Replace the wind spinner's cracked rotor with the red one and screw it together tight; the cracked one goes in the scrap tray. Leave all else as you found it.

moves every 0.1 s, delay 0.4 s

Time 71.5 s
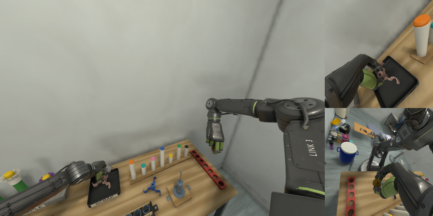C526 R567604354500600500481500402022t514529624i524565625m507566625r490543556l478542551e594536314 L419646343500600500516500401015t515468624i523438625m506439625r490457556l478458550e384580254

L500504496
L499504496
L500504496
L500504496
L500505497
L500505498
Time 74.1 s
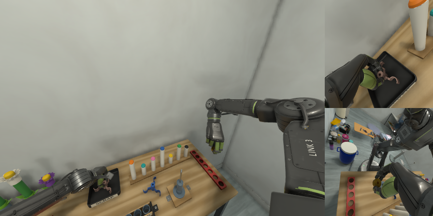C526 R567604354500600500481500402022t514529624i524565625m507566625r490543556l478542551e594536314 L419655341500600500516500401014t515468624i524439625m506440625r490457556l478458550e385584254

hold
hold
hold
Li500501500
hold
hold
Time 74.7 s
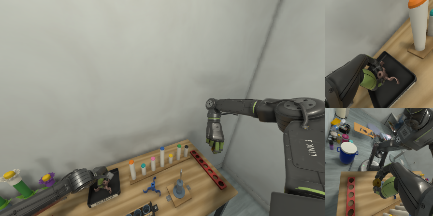C526 R567604354500600500481500402022t514529624i524565625m507566625r490543556l478542551e594536314 L419655341500600500516500401019t515470624i524436625m506438626r490457556l478458550e385584254

L500494498t500508500i500493500m500490500r500501502l500501502
L499487498r500503504l500501503
L495479494500502500500i500493500r500502506l501502506
L490474488500505500500m501498500l501501503
L480477478501509500500l500500502
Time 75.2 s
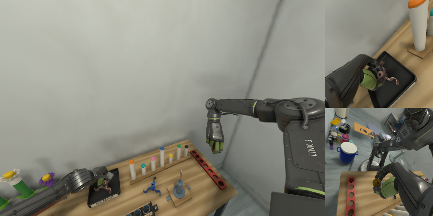C526 R567604354500600500481500402022t514529624i524565625m507566625r490543556l478542551e594536314 L419655341500600500516500401019t515470624i524436625m506437626r490457556l478458550e385584254

L472484468500512499500t500501501r500500502l500500502
L466491461500514499500r500500502
L466496460500515500500r500500502e481484457
L466500461500516500500r500500502l500500502e485483459
L467501462500516499500
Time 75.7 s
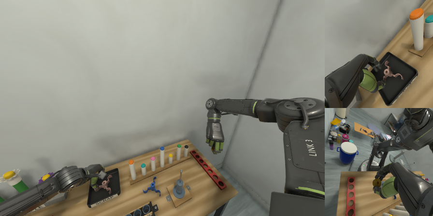C526 R567604354500600500481500402022t514529624i524565625m507566625r490543556l478542551e594536313 L415645336500600500509500400035t515478624i524428625m506428626r490459562l478460556e379579247

L468502464500514499500
L471503466500512500500l501501501
L476504472500510500500
L481503478500508500500
L487501485500505500500
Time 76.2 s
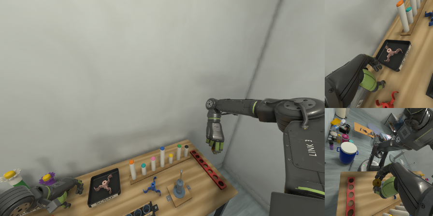C526 R567604354500600500481500402022t514529624i524565625m507566625r490543556l478542551e594536314 L397643317500600501481501402036t514479625i524428625m507428626r490460565l478460559e369571224

L492501489499503500500
hold
L499500498
L500499499
hold
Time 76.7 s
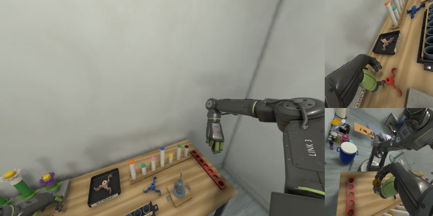C526 R567604354500600500481500402022t514529624i524565625m507566625r490543556l478542551e594536314 L385645304500600501466501406036t514479625i524428625m507428626r490460566l479461560e368569212

hold
hold
hold
L501499500
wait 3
L501503496
L502508494
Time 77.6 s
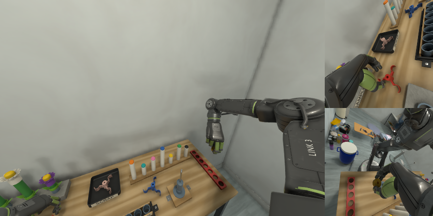C526 R567604354500600500481500402022t514529624i524565625m507566625r490543556l478542551e594536314 L384645302500600500465500406036t514479625i524428625m507428626r490460566l479461560e368569211

L502514494
L502517496t501494500i500504501m500505500
L501516498
L500514499i500505500
Rt501520494m499490496 L500510499t500494499m500503499
L501506499t499500500m500501500
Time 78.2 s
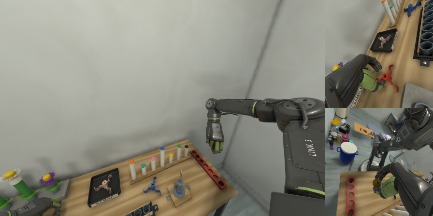C526 R567604354500600500481500402022t514529624i524565625m507566625r490543556l478542551e594536314 L384649301500600500465500406036t514479625i524428625m507428626r490460566l479461560e368570211

L500502499t500501500
Lt500502500
hold
L500499499t500495500i500505500m500506500
hold
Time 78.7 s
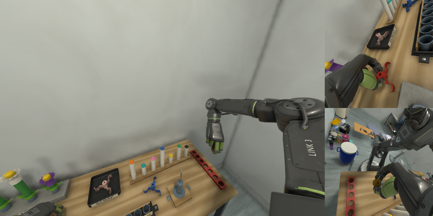C526 R567604354500600500481500402021t514529624i524565625m506566625r490543556l478542551e594536314 L385656301500600500465500406023t515471624i524433625m507434625r490460566l479461560e369573212

Lt500495500i500505500m500506500
Lt500501500m500501500
Lt501492498i499503499m500504498l500500499
Lt501483494i499507497m499507496r500500497l500500497
Lt502477492i498509497m499510495l501500497
Lr500500497
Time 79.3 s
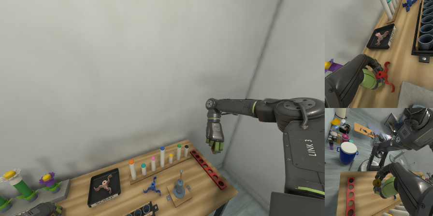C526 R567604354500600500481500402021t513529624i524565625m506566625r490543556l478542551e594536314 L384656301500600500465500406017t515470625i524437626m507438626r490460566l479461560e369573212

Lt502480493i498510497m500510496r500500497l501499497
hold
Lt502481493r500500497l500500498
L500498499r500500497l500500498
L500493499
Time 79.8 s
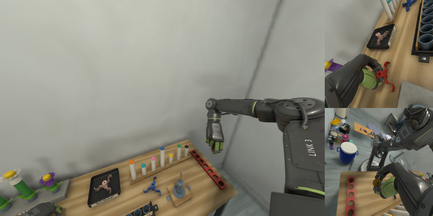C526 R567604354500600500481500402021t513529624i524565625m506566625r490543556l478542551e594536314 L384656300500600500465500406014t515467624i524438625m506439625r490460563l479461557e369573212

L501486500
L507477501500501501500r500499498l500499498e498488498
L515469502500502500500
L526466506500502500500
L536466509500503500500t501481493r499499499l500499499
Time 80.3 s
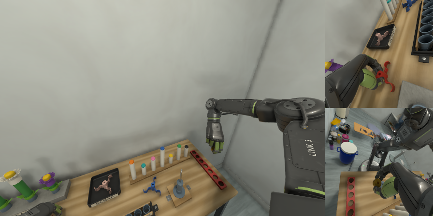C526 R567604354500600500481500402021t513529624i524565625m506566625r490543556l478542551e594536314 L384655300500600500465500406014t515467624i524438625m506439625r490460559l479460553e369573212

L543469510500503500500
L546472510500503500500
L547474511500503500500r500498499
Rt503519494i498490496 L548475511500504500500
L549478511500504500500e504496532
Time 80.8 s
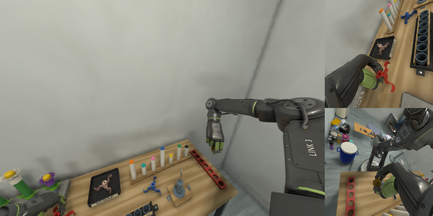C526 R567604354500600500481500402021t513529624i524565625m506566625r490543556l478542551e594536314 L395640303500600500462500408014t515467624i524438625m506439625r490459557l478459551e368567213

L549479511500504500500e505494534
L549480511500504499500e509495538
L549480511500504499500e512495540
L549481511501504500500
L550482511501504500500
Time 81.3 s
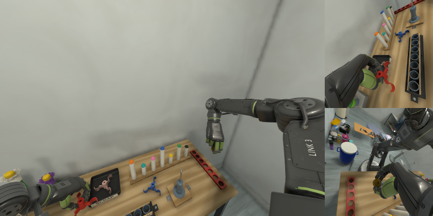C526 R567604354500600500481500402021t514529624i523564624m506566625r490543556l478542551e594536314 L420627309500600500456500410014t515467624i524438625m506439625r490457555l478458550e369565225

L549482511501504500500
L550483511500504500500
L550484511500504499500e529491542
L550485511500504499500
L549485511501503500500
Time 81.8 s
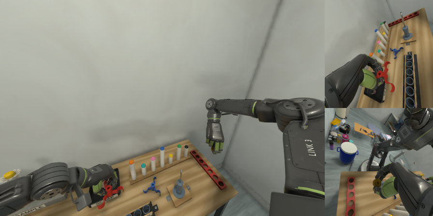C526 R567605354500600500481500402022t514529624i523564624m506566625r490543556l478542551e594536314 L447617316500600500449500414014t515467624i524438625m506439625r490457555l478458550e376563246

L549485511501503500500
L550487511500504500500
L550488511500504499500e541492529
L551489511501503499500
L551490511501503500500
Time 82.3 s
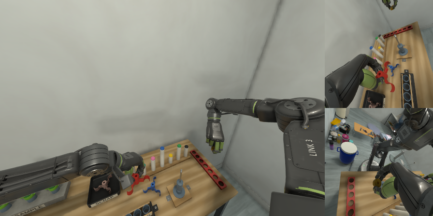C526 R567604354500600500481500402022t514529624i523564624m506566625r490543556l478542551e594536314 L474609322500600500443500418014t515467624i524438625m506439625r490457555l478458550e392559268

L548493510501503500500
L545494510501503500500
L537499508
L528502505500502499500
L516505503e518502504
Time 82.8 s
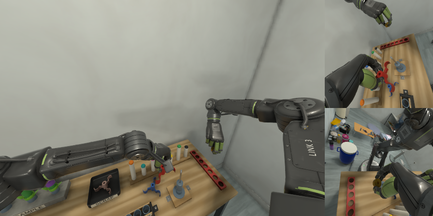C526 R567605354500600500481500402022t514529624i523564624m506566625r490543556l478542551e593536314 L502604329500600500438500422014t515467624i524438625m506439625r490457555l478458550e414556283

L508506501
hold
L501500498
hold
hold
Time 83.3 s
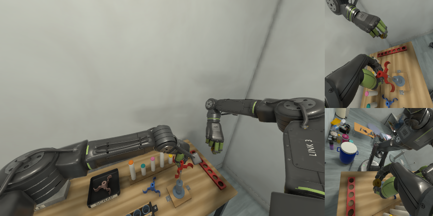C526 R567605354500600500481500402022t514529624i523564624m506566625r490543556l478542551e593536314 L520604333500600500435500424014t515467624i524438625m506439625r490457555l478458550e431556288

L499499499
hold
L498499499
L498499498t501482494i498511496
Rt501520494i499490497 L498499498
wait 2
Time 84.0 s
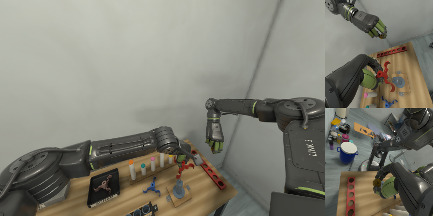C526 R567604354500600500481500402022t514529624i523564624m506566625r490543556l478542551e593536314 L521605334500600500435500424014t515467624i524438625m506439625r490457555l478458550e432557289

hold
L500500498501500500500
L500502498
L500504498502500500500
L500505498502500499500
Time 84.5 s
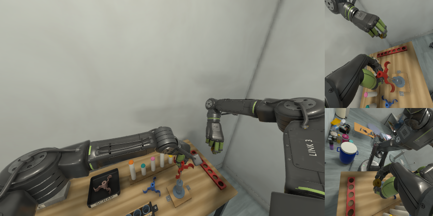C526 R567605354500600500481500402021t513529624i524564624m506566625r490543556l478542551e593536314 L520605334500600500435500424014t515468624i524439625m506439625r490457555l478458550e432557288

L499504498
L499504499501500500500
Rt503520494 L500504498
L500504498
L499503498
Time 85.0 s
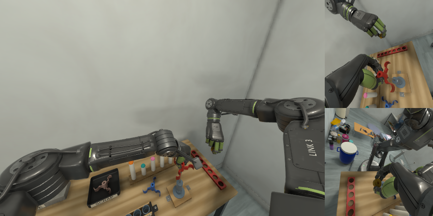C526 R567605354500600500481500402021t513529624i524564624m506566625r490543556l478542551e593536314 L521607333501600502435502424014t515468624i524439625m506439625r490457555l478458550e432558288

L499503499
L499502499
hold
hold
hold
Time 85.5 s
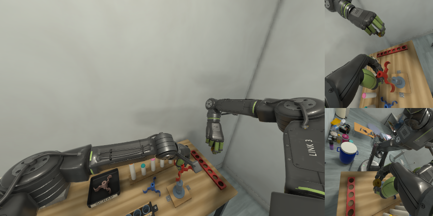C526 R567605354500600500481500402021t513529624i524564624m506566625r490543556l478542551e593536314 L521610333501600503435503424014t515468624i524439625m506439625r490457555l478458550e431559288

hold
L500498498
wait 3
L500504498
Rt504520494m500489496 L500510498
L499517498e503518500
L499523499e503526499
L499528499e502531497
